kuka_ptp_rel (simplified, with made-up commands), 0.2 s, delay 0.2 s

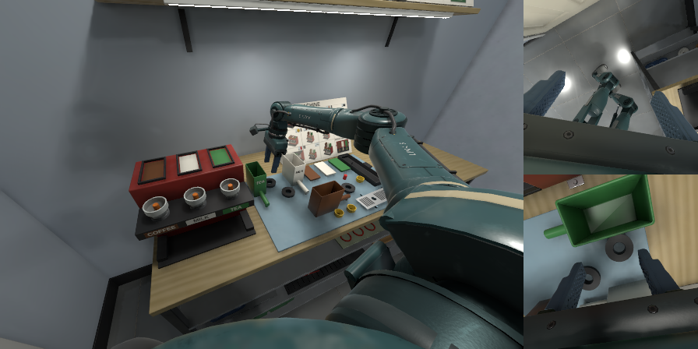R joints 91 51 -99 60 -76 80 -68, 564 -402 125, 3 16 -99, 97 -26 -1, 68. L joints 148 78 -117 108 -69 114 -108, 340 400 350, 0 -1 -100, 64 -76 1, 110. Torso joints 388. Base. Head -34 38. Camera 101 -48 528, 65 -44 -62, -56 -83 0

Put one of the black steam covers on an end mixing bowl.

R: PTP_REL {A1 -1.93, A2 -0.86, A3 0.10, A4 -1.62, A5 0.20, A6 -1.43, A7 -1.10}
L: PTP_REL {A1 -0.03, A2 0.01, A3 -0.02, A4 -0.03, A5 -0.03, A6 -0.02, A7 -0.05}
